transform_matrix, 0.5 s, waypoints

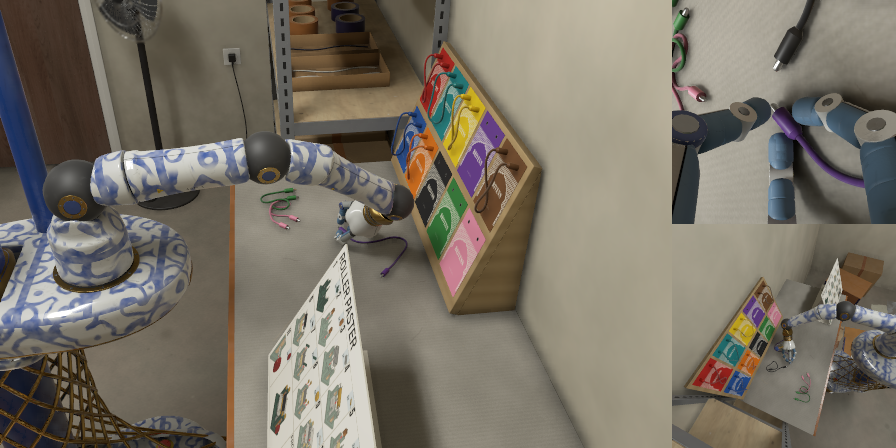R 577 255 16, -34 65 -68, 32 -60 -73, 19, tips 0 -19 147, 15 6 146, -16 6 145. Base. Camera 388 -1071 963, 10 81 -57, 99 -13 -1
matrix: 0.882 0.323 -0.344 0.577 0.472 -0.601 0.646 0.255 0.002 -0.732 -0.682 0.016; gripper: 0.019; thumb: 0.000 -0.019 0.147; index: 0.015 0.006 0.146; middle: -0.016 0.006 0.145
base: 0.000 0.000 0.000

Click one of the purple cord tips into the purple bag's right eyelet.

matrix: 0.882 0.322 -0.345 0.576 0.472 -0.602 0.644 0.256 -0.001 -0.731 -0.683 0.013; gripper: 0.000; thumb: 0.000 -0.013 0.147; index: 0.002 0.004 0.144; middle: -0.003 0.005 0.144
